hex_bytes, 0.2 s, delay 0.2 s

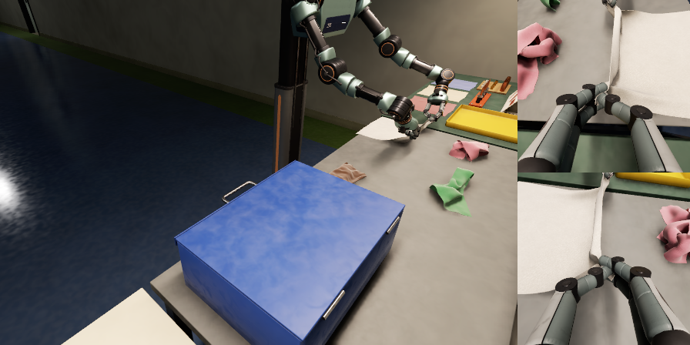R 679 580 1233, 56 70 45, 74 -17 -66, 0, tips 0 4 141, 12 1 146, -12 5 148. L 852 577 1405, -38 69 -61, -74 17 66, 0, tips 0 -2 142, 12 -3 148, -12 0 147. Base. Camera 1458, 0 54 84, 100 0 0

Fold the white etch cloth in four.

8037FB7FD800800800FFF8008008008008008008008008008038057FC800800800FFF800800800800800800800800800800800800
